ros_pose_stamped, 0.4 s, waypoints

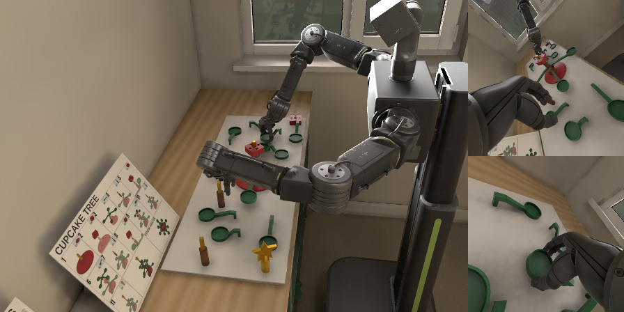R 503 -266 35, -2 0 -100, 59 -81 -1, 51, tips 12 8 105, 20 72 106, 6 72 105, -9 35 47, -18 35 43. L 523 300 214, 2 -1 -100, -5 100 -1, 27, tips 12 -19 104, 20 -59 106, 5 -59 105, -9 -34 56, -18 -33 50. Base. Camera 249 1221 991, 22 -79 -57, -97 -21 -8
right_pose: {position: {x: 0.5033, y: -0.2659, z: 0.0355}, orientation: {x: -0.951, y: -0.310, z: 0.008, w: 0.000}}
right_gripper: {position: 0.0512}
right_thumb: {thumb_x: 0.0123, thumb_y: 0.0079, thumb_z: 0.1048}
right_index: {index_x: 0.0197, index_y: 0.0719, index_z: 0.1055}
right_middle: {middle_x: 0.0057, middle_y: 0.0715, middle_z: 0.1054}
right_ring: {ring_x: -0.0087, ring_y: 0.0350, ring_z: 0.0471}
right_little: {little_x: -0.0182, little_y: 0.0349, little_z: 0.0429}
left_pose: {position: {x: 0.5233, y: 0.3001, z: 0.2141}, orientation: {x: -0.023, y: 1.000, z: -0.005, w: 0.011}}
left_gripper: {position: 0.0271}
left_thumb: {thumb_x: 0.0124, thumb_y: -0.0195, thumb_z: 0.1045}
left_index: {index_x: 0.0203, index_y: -0.0590, index_z: 0.1057}
left_middle: {middle_x: 0.0052, middle_y: -0.0593, middle_z: 0.1055}
left_ring: {ring_x: -0.0087, ring_y: -0.0337, ring_z: 0.0559}
left_little: {little_x: -0.0177, little_y: -0.0333, little_z: 0.0501}
base: {forward: 0.0000, left: 0.0000, turn_left: 0.000}

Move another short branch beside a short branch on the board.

right_pose: {position: {x: 0.5029, y: -0.2659, z: 0.0285}, orientation: {x: -0.950, y: -0.311, z: 0.007, w: 0.002}}
right_gripper: {position: 0.0368}
right_thumb: {thumb_x: 0.0134, thumb_y: 0.0236, thumb_z: 0.1030}
right_index: {index_x: 0.0191, index_y: 0.0650, index_z: 0.1054}
right_middle: {middle_x: 0.0050, middle_y: 0.0626, middle_z: 0.1035}
right_ring: {ring_x: -0.0084, ring_y: 0.0347, ring_z: 0.0473}
right_little: {little_x: -0.0176, little_y: 0.0340, little_z: 0.0438}
left_pose: {position: {x: 0.5238, y: 0.3007, z: 0.2139}, orientation: {x: -0.023, y: 1.000, z: -0.005, w: 0.011}}
left_gripper: {position: 0.0273}
left_thumb: {thumb_x: 0.0125, thumb_y: -0.0192, thumb_z: 0.1047}
left_index: {index_x: 0.0203, index_y: -0.0591, index_z: 0.1057}
left_middle: {middle_x: 0.0052, middle_y: -0.0594, middle_z: 0.1054}
left_ring: {ring_x: -0.0088, ring_y: -0.0336, ring_z: 0.0549}
left_little: {little_x: -0.0177, little_y: -0.0333, little_z: 0.0498}
base: {forward: 0.0001, left: 0.0000, turn_left: 0.000}
